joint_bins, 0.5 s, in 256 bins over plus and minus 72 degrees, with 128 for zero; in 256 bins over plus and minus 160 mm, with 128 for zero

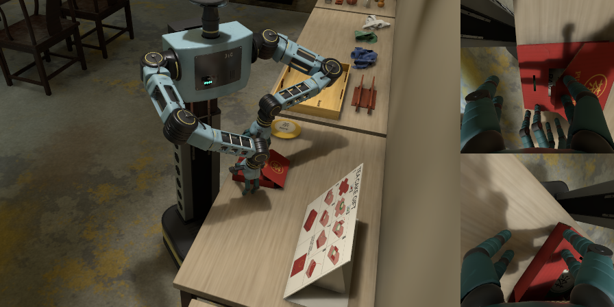R joints 76 9 -113 83 -83 71 79, 340 0 36, -33 -4 -94, -94 13 32, 78, tips 19 -47 131, 19 47 131, -19 48 132, -19 -47 131. L joints 63 51 -96 136 -111 75 128, 245 98 105, -17 -16 -97, 72 66 -23, 99, tips 18 49 136, 19 -66 131, -19 -66 131, -19 50 136. Torso joints 770. Base. Camera 1360 -659 1157, -67 39 -63, 48 87 2

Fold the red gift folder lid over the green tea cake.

128 127 128 127 128 128 127 177 128 128 128 128 128 128 128 128 128 128 128 128 133 142 143 106 170 133 86 255 129 144 124 128 128 128 128 128 128 128 141 126 129 128 128 128
